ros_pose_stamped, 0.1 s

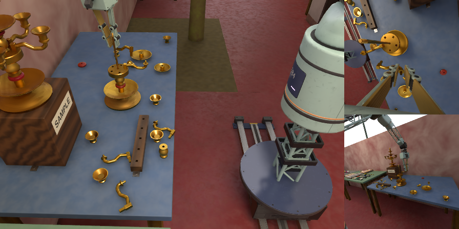R 901 -160 242, -12 -7 -99, 92 -39 -8, 21. Base. Camera 595 912 784, 3 -74 -67, -100 -4 0
pose: {position: {x: 0.9013, y: -0.1604, z: 0.2419}, orientation: {x: -0.832, y: -0.551, z: 0.070, w: 0.002}}
gripper: {position: 0.0206}
base: {forward: 0.0000, left: 0.0000, turn_left: 0.000}

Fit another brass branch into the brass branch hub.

pose: {position: {x: 0.9390, y: -0.1480, z: 0.2592}, orientation: {x: -0.843, y: -0.513, z: 0.147, w: -0.068}}
gripper: {position: 0.0003}
base: {forward: -0.0001, left: 0.0000, turn_left: 0.000}
